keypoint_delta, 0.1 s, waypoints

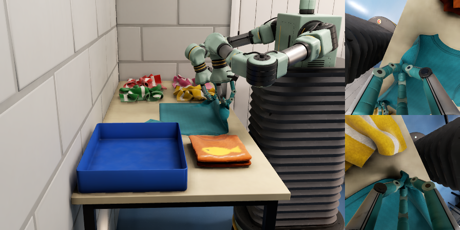R 196 465 1678, 38 93 3, 50 -18 -85, 3, tips 0 -5 146, 9 6 145, -9 8 146. L 219 401 1386, 20 98 2, -48 12 -87, 2, tips 0 7 147, 7 -7 147, -9 -6 146. Base. Camera 506, 0 31 95, 100 -1 0

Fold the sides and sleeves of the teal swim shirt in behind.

R523500502478506533519492465t500531474i466480467m538475462 L523500501478505461521495538t500466473i463524460m537523463 B514500500
